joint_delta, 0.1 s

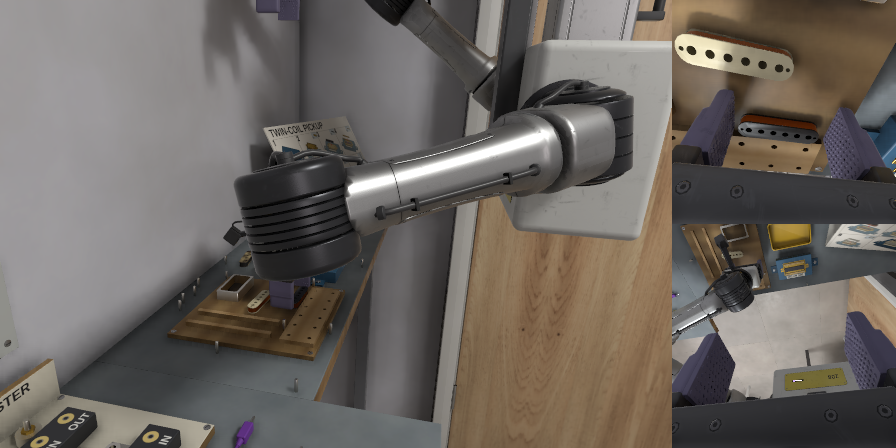R joints 129 4 -94 63 -55 106 -118, 500 30 487, 0 0 -100, 0 -100 0, 94. L joints 79 43 -97 117 76 -80 74, 436 164 25, 0 0 -100, -4 -100 0, 76. Torso joints 310. Base. Camera 211 849 381, 20 -93 -31, -97 -22 3

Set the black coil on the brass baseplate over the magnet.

L500500500500500500500489
